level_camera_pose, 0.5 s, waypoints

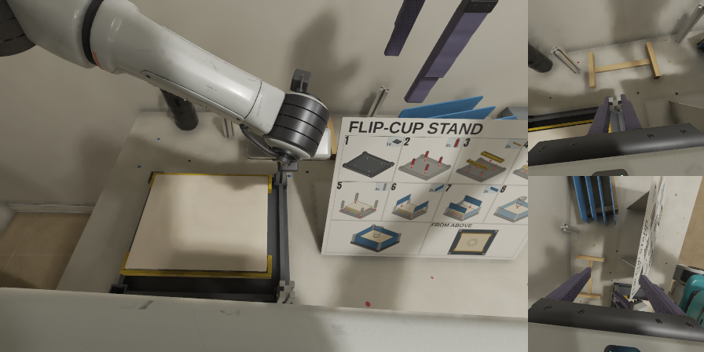R 222 213 347, 0 100 0, -5 0 -100, 115. L 41 411 332, 2 85 53, 100 0 -3, 24. Base. Head 3 56. Camera 1331, 0 83 56, 100 0 0
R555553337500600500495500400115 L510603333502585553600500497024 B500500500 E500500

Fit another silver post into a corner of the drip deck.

L510605333501585552600500497001
